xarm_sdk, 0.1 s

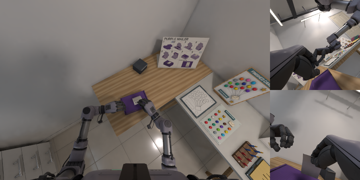R 378 -33 164, 57 64 -52, 54 19 82, 0, tips 15 39 124, 21 50 125, 5 51 125, -11 50 121, -28 48 109. L 330 87 158, 14 -76 -63, -11 62 -78, 8, tips 15 -35 124, 21 -58 126, 5 -59 126, -12 -58 121, -31 -60 110. Base. Head 0 69. Camera 216 0 856, 36 0 -93, 0 -100 0
right.set_servo_cartesian([378.2, -33.0, 163.8, 122.4, -13.4, 129.9])
right.set_gripper_position(0)
right.move_thumb(14.5, 39.3, 123.5)
right.move_index(20.7, 50.3, 125.0)
right.move_middle(5.0, 51.1, 125.3)
right.move_ring(-11.1, 50.2, 120.5)
right.move_little(-28.3, 48.4, 108.9)
left.set_servo_cartesian([329.8, 87.1, 158.3, -129.2, 0.1, -170.0])
left.set_gripper_position(75)
left.move_thumb(15.1, -35.0, 124.3)
left.move_index(21.4, -58.5, 125.6)
left.move_middle(5.0, -58.5, 125.6)
left.move_ring(-11.8, -58.5, 121.4)
left.move_little(-30.8, -60.1, 109.5)
base.move(0.0, 0.0, 0.0)
head.move(0.1, 68.8)

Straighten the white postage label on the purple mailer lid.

right.set_servo_cartesian([378.2, -33.0, 162.8, 122.4, -13.3, 129.9])
right.move_thumb(15.6, 48.2, 120.6)
right.move_index(19.9, 44.8, 122.7)
right.move_middle(5.0, 47.5, 123.6)
right.move_ring(-11.0, 50.2, 120.5)
right.move_little(-28.1, 49.1, 109.7)
left.set_servo_cartesian([331.8, 86.1, 157.3, -129.1, 0.1, -170.0])
left.set_gripper_position(77)
left.move_thumb(15.4, -34.9, 124.8)
left.move_index(21.3, -58.7, 125.7)
left.move_middle(5.0, -58.2, 125.2)
left.move_ring(-11.8, -58.1, 121.7)
left.move_little(-30.4, -60.1, 109.5)
head.move(0.0, 68.8)
